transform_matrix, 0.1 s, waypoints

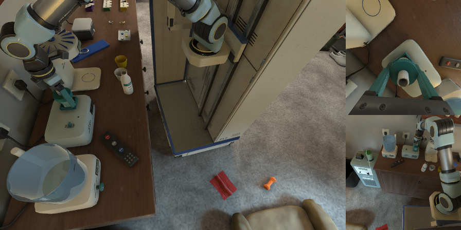R 308 -744 110, -1 -1 -100, 76 65 -2, 59. Camera 783 -483 627, -51 18 -84, 27 96 5
matrix: -0.647 0.762 -0.012 0.308 0.762 0.647 -0.012 -0.744 -0.002 -0.016 -1.000 0.110; gripper: 0.059

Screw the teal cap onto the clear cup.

matrix: 0.016 1.000 -0.017 0.308 1.000 -0.016 -0.007 -0.742 -0.007 -0.017 -1.000 0.089; gripper: 0.049
